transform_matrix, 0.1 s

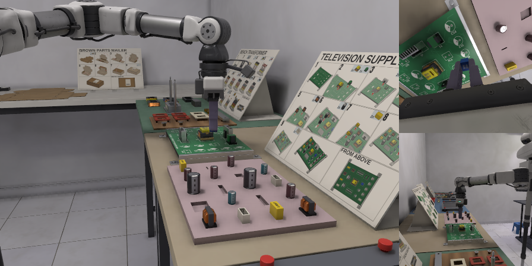R 703 195 88, 0 -1 -100, -5 -100 1, 15. Base. Camera 659 -623 279, 1 97 -25, 100 -1 0
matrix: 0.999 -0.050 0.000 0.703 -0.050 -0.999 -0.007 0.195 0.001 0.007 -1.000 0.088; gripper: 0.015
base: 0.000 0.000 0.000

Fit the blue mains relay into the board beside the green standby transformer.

matrix: 0.865 -0.502 0.006 0.708 -0.502 -0.865 -0.006 0.219 0.008 0.002 -1.000 0.087; gripper: 0.000
